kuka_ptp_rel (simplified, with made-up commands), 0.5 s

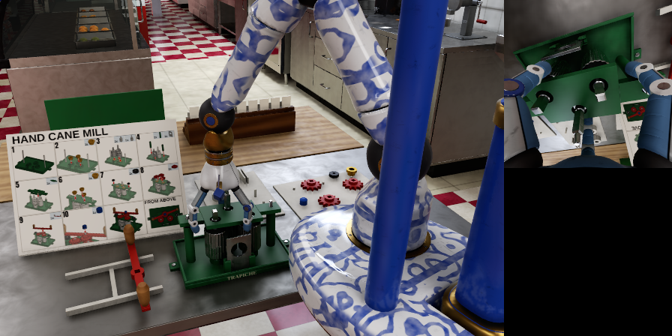R joints -28 24 6 126 -6 30 10, 364 200 121, 1 0 -100, 88 48 1, 114, tips 0 -65 147, 56 33 146, -57 33 147. Torso joints 581. Base. Camera -417 630 689, 75 -49 -44, -55 -83 -1

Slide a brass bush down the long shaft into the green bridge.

PTP_REL {A1 1.16, A2 -7.04, A3 1.29, A4 -1.61, A5 1.79, A6 8.61, A7 -1.59}
GRIP(107.3)
SET_thumb({thumb_x 0.0, thumb_y 3.9, thumb_z -0.1})
SET_index({index_x -5.0, index_y -3.1, index_z 0.1})
SET_middle({middle_x 3.6, middle_y -1.7, middle_z -0.1})
